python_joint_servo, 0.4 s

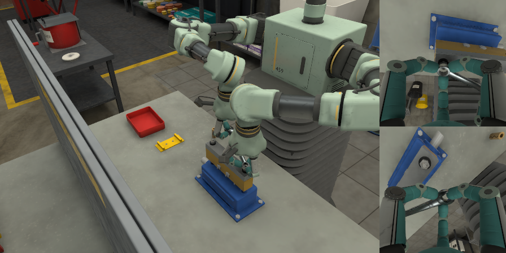R joints 103 3 -93 92 -109 112 41, 417 53 185, -10 -8 -99, -98 -19 11, 19, tips 0 -17 131, 14 7 131, -16 10 132. L joints 109 40 -107 104 -100 98 -21, 466 187 170, -10 -8 -99, 63 -77 0, 17, tips 0 18 132, 14 -8 132, -13 -6 132. Torso joints 325. Base. Camera 893 621 777, -40 -69 -60, -83 55 -7
right.servo_j([1.792, 0.057, -1.623, 1.614, -1.901, 1.956, 0.714])
right.gripper.move(0.019)
right.move_thumb(0.000, -0.017, 0.131)
right.move_index(0.014, 0.007, 0.131)
right.move_middle(-0.016, 0.010, 0.132)
left.servo_j([1.902, 0.703, -1.867, 1.817, -1.740, 1.703, -0.359])
left.gripper.move(0.017)
left.move_thumb(0.000, 0.018, 0.132)
left.move_index(0.014, -0.008, 0.132)
left.move_middle(-0.013, -0.006, 0.132)
torso.move(0.325)
base.move(0.000, 0.000, 0.000)

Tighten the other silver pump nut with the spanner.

right.servo_j([1.790, 0.034, -1.633, 1.573, -1.885, 1.976, 0.703])
right.gripper.move(0.004)
right.move_thumb(0.000, -0.014, 0.130)
right.move_index(0.010, 0.011, 0.130)
right.move_middle(-0.011, 0.002, 0.127)
left.servo_j([1.883, 0.714, -1.865, 1.798, -1.720, 1.697, -0.402])
left.gripper.move(0.002)
left.move_thumb(0.000, 0.012, 0.128)
left.move_index(0.011, -0.002, 0.129)
left.move_middle(-0.012, -0.005, 0.131)
